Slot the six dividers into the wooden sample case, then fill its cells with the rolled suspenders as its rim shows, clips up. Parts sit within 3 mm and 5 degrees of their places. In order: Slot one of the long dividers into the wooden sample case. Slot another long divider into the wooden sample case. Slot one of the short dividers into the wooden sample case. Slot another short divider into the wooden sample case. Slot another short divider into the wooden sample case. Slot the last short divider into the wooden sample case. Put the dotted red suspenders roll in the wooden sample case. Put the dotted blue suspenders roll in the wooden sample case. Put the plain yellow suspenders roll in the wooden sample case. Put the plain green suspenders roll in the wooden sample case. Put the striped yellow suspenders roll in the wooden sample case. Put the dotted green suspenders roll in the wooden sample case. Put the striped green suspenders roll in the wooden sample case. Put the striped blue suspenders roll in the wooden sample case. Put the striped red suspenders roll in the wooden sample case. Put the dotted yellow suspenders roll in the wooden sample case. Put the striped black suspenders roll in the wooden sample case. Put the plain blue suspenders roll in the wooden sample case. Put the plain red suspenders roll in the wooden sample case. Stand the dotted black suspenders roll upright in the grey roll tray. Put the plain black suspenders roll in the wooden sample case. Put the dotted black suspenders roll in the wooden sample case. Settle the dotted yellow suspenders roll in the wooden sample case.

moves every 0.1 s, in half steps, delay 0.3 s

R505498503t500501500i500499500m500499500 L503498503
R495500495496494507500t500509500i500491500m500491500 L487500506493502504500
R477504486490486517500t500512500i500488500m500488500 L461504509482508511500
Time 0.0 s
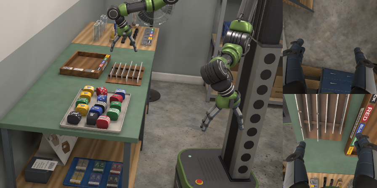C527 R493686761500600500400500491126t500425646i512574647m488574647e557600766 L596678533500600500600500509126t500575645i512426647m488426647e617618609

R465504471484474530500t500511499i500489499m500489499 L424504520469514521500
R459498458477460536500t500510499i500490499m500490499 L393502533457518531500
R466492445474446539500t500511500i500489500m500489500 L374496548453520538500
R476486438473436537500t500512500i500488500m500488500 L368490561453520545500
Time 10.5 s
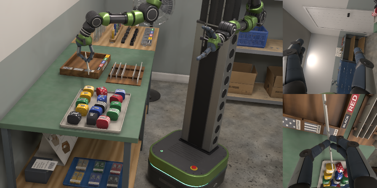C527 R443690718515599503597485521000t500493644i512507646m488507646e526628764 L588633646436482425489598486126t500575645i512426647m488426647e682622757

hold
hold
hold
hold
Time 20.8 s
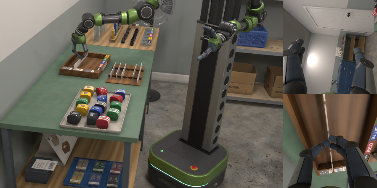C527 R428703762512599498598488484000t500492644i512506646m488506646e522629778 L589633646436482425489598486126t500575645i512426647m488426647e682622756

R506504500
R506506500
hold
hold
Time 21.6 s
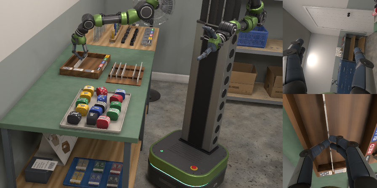C527 R428705763512599498598488485000t500492644i512506646m488506646e521629778 L589633646436482425489598486126t500575645i512426647m488426647e682622756

R504514501
R504512499
hold
hold
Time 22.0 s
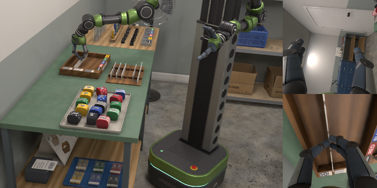C527 R428705763511599498598488485000t500492644i512506646m488506646e521629778 L589633646436482425489598486126t500575645i512426647m488426647e682622756

hold
R502498499t500511495i500487493m500487493
R502496501t500504499i500495498m500495498
R502494501t500499500i500501500m500501500
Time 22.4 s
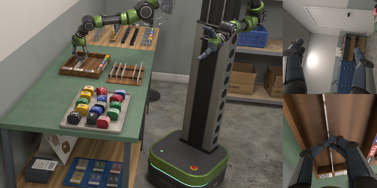C527 R428707763511599498598488485000t500492644i512506646m488506646e521628778 L589633646436482425489598486126t500575645i512426647m488426647e682622756

R502490501t500498500i500502500m500502500
R504472499t500497500i500503500m500503500
R508454498t500496500i500504500m500504500
R531442491t500495500i500506500m500506500
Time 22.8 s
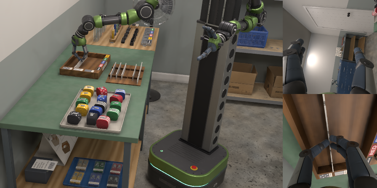C527 R428707763512599498598488485000t500490645i512507647m488508647e521628778 L589633646436482425489598486126t500575645i512426647m488426647e682622756

R564442484t500497500
R608456471500498500500
R647472460
R671488451499496498500
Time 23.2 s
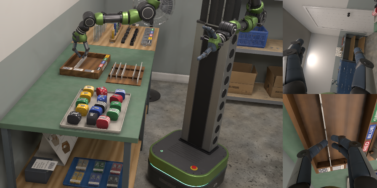C527 R430700762511599498598489484010t500485645i512512646m488512646e524630778 L589633646436482425489598486126t500575645i512426647m488426647e682622756

R681494448499496498500
R681498448500496500500
R681500450500496500500
R681500450500496500500
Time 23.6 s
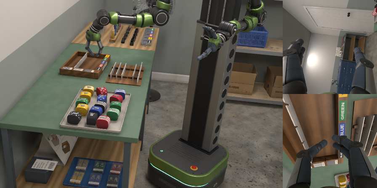C527 R454695755511599498598489486012t500485645i512514646m488514646e544637780 L589633646436482425489598486126t500575645i512426647m488426647e682622756

R681502450499496498500
R681508450499496498500
R676516452
R652528458
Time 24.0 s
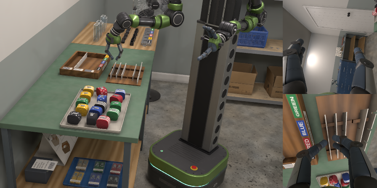C527 R484695746510599499599490488012t500485645i512514646m488514646e567639788 L589633646436482425489598486126t500575645i512426647m488426647e682622756

R622538467498498499500
R577536478
R538526489
R511514495
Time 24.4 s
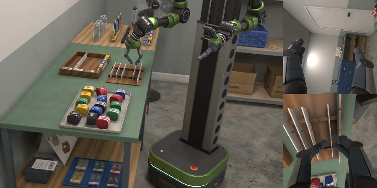C527 R512698738510599499599490490012t500485645i512514646m488514646e577637802 L590633646436482425489598486126t500575645i512426647m488426647e682622756

hold
hold
hold
hold
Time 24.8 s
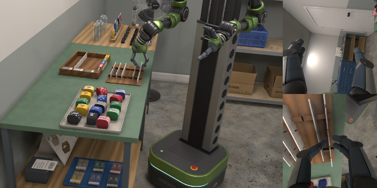C527 R519702736511599499599489490012t500485645i512514646m488514646e577636807 L589633646436482425489598486126t500575645i512426647m488426647e682622756

hold
hold
hold
R498502501
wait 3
R504514501
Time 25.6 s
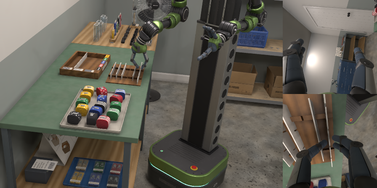C527 R519702736511599498599489490012t500485645i512514646m488514646e577636807 L589633646436482425489598486126t500575645i512426647m488426647e682622756

R504528501
R504534501
R502528499
R502518499
hold
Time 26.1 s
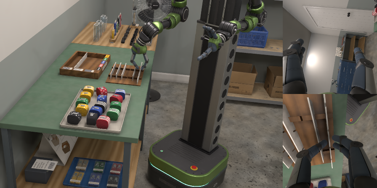C527 R519705736511599499599489491012t500485645i512514646m488514646e576636807 L589633646436482425489598486126t500575645i512426647m488426647e682622756

R500504500
hold
hold
Rt500500501
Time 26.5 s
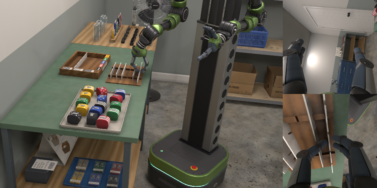C527 R520708736511599499599489490012t500485645i512514646m488514646e576636806 L589633646436482425489598486126t500575645i512426647m488426647e682622756

hold
hold
Rt500505500i500495500m500495500
hold
Rt500505500i500495500m500495500
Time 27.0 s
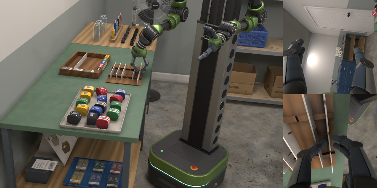C527 R520709735511599498599489490012t500485646i512514646m488514646e576636806 L589633646436482425489598486126t500575645i512426647m488426647e682622756

Rt500505500i500495500m500495500
Rt500505500i500495500m500495500
Rt500501500i500499500m500497500
Rt500508496i500494497m500494497
